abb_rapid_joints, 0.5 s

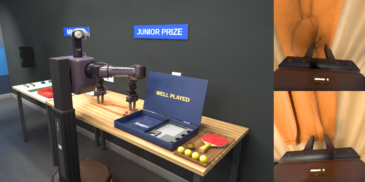R joints 90 51 -110 109 -71 -6 57, 425 -223 823, -1 0 -100, 100 0 -1, 36. L joints 99 35 -120 124 -65 -7 85, 341 125 829, -2 0 -100, -100 0 2, 36. Torso joints 707. Base. Camera -895 -1538 1500, 70 67 -27, 69 -73 -1
T_ROB_R: MoveAbsJ [90.4,51.2,-110.1,108.9,-71.3,-5.6,56.6], vmax, fine, tool0;
T_ROB_R: g_MoveTo 36.4;
T_ROB_L: MoveAbsJ [98.8,34.9,-120.4,123.9,-64.8,-7.0,85.3], vmax, fine, tool0;
T_ROB_L: g_MoveTo 36.4;
Set_torso [707.4];
Set_base [0.0,0.0,0.0];

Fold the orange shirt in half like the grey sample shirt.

T_ROB_R: MoveAbsJ [91.2,51.6,-111.6,111.2,-72.8,-2.7,58.4], vmax, fine, tool0;
T_ROB_L: MoveAbsJ [98.0,34.9,-120.6,126.7,-65.2,-5.2,87.9], vmax, fine, tool0;
Set_base [-0.2,0.0,0.0];
